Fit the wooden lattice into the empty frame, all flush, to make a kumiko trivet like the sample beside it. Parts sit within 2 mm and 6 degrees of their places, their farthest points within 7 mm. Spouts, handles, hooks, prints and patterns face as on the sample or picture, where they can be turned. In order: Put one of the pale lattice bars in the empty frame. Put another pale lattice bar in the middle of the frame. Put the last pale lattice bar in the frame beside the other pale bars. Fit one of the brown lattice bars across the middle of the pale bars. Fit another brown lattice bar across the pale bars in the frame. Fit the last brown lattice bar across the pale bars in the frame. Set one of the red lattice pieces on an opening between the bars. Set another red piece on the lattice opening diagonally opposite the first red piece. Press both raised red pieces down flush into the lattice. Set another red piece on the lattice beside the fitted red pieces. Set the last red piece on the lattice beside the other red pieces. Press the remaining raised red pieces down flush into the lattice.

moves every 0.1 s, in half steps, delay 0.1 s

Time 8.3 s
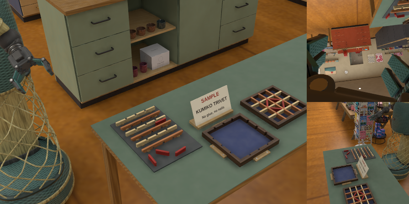C536 R385677531556542428583463543112e289555542

hold
B501500503
B505500510
B510500520
R504502499 B515500531
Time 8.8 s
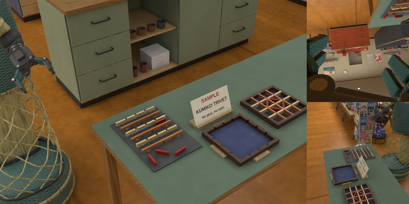C536 R387677533557542429582463544112e291555541

B519501541
B523501550
R502500502 B527501557
B531502564
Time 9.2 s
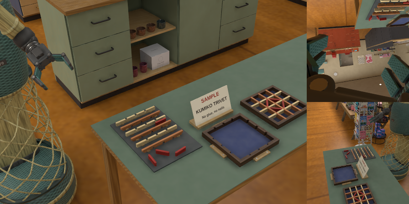C536 R406677540566542438575463554112e308555537

B533502570
R504502501 B535502573
R502500502 B537503577
B538503580
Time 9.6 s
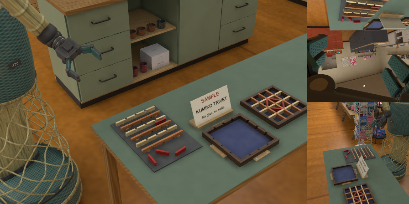C536 R435677557578542453562463569112e338555533

B538503579
B538503577
B537503575
R500498502 B535503572
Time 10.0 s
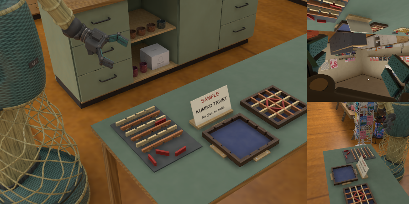C536 R462677583587542473543463582112e374555537

B532502567
B529502560
B526502554
R498500500 B522501545
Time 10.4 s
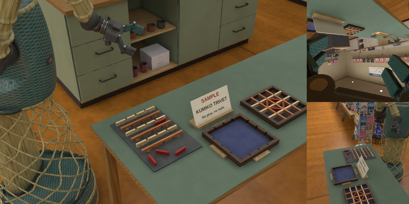C536 R478677610590542491526463589112e402555547

B518501535
R496498497 B513501528
B508501518
R498498498
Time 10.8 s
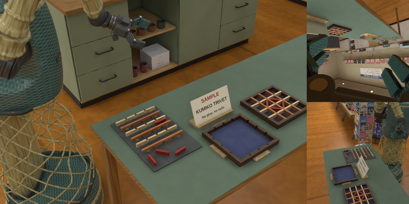C536 R485677623591542500517463591112e417555554

hold
hold
hold
hold
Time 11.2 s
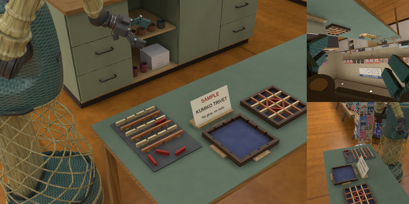C536 R485677624591542500517463591112e419555555

hold
hold
R498502498503500505500 B500500500
R499504494506502509500
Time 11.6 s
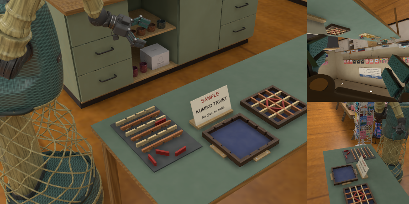C536 R485677624591542501517463591112e419555555

R498506487511504515500
R495506483516506520500
R494508480519508526500
R495510476521508529495
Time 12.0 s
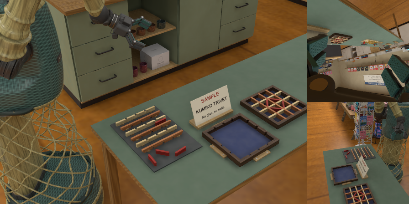C536 R485679621585553502525456586112e419555546

R495512475520510531500e502516417
R495512475520512531489e502518421
R495510475521514529500e498518426
R495508473519514528493e498518430
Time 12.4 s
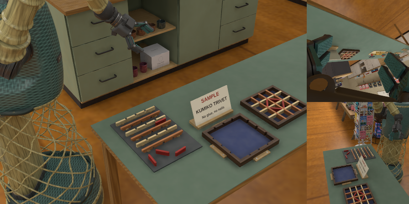C536 R484681615571570505543451576101e420558529

R494510470519516528500
R492512468519518526493
R493512466519520526500
R495512464517522526492
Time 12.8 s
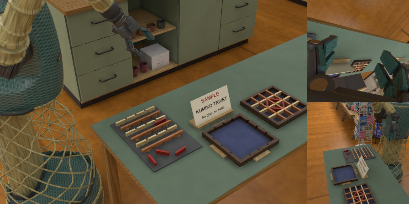C536 R482684608557582508561452562086e419562514

R493512464518524524500
R491512462516526522491e499530443
R492512460514528519500
R492516458515530517491
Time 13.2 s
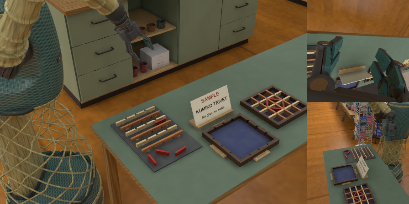C536 R480686600543590510579457543069e418568502

R492516458513532515500
R493516456512532513491
R493518454513534509500e487514465
R491520453511536506491e486512469
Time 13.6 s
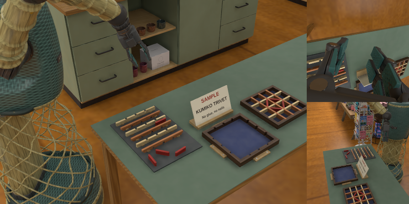C536 R479690590536593510591463518050e416572492

R493520454509536504500e485508474
R493522454507536504491
R493524456507536504500
R492524458509536504493
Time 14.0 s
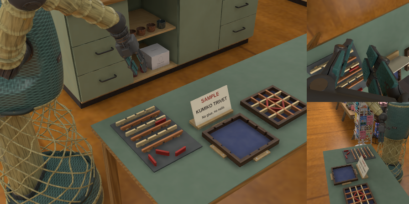C536 R477695580536593507593465490032e413574486

R492526458509536506500e492512478
R492530458507536507500e498516477
R494532460506536509500e502516482
R493532462508534512500e501516484
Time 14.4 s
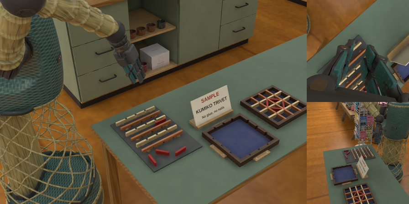C536 R475701570533594503588471462024e411577481

R493534466507534516500e507516487
R494536468505534517500e514518491
R496538471504532519500
R495540473504530519500
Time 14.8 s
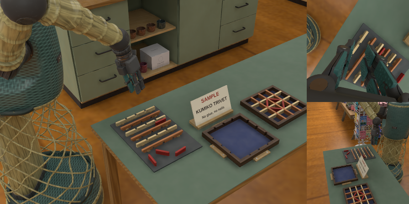C536 R474708563522598501578483440024e412580478

R495542475504530521500
R494542478502530521500
R495538483500526518500e527524499
R496532487499522516500
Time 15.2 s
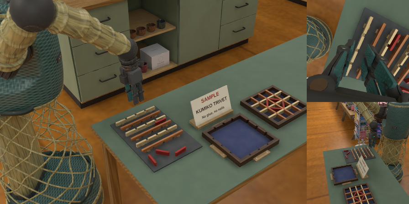C536 R473718557507600500564496423024e417585477

R498522491500514510500
R499512496501508506500
hold
R500500500
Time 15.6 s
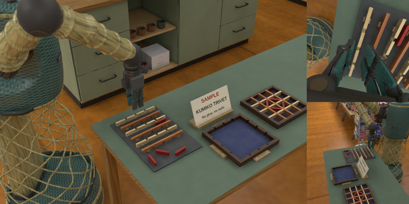C536 R473722556500600500556500417024e421589477

hold
hold
R498520500
R496540497
R497548495e525518505
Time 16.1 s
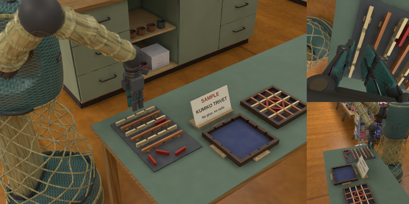C536 R472725556500600500556500417024e422589477

R497544495498498500500e524520505
R498538498
R500534500
R500520500
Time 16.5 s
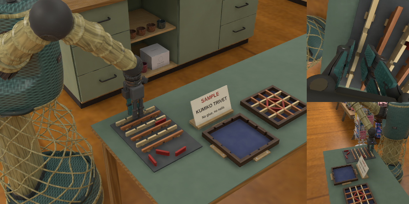C536 R472734555500600499557500418024e427593479

R500508500
hold
R500500502500500498475
R500500502
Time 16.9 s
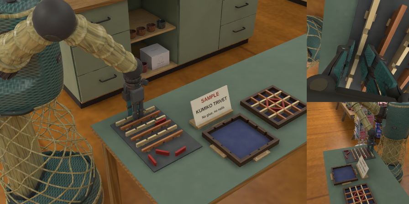C536 R472736555500600500557500418024e429594480

R500500500500500500500
hold
hold
hold
R500484502
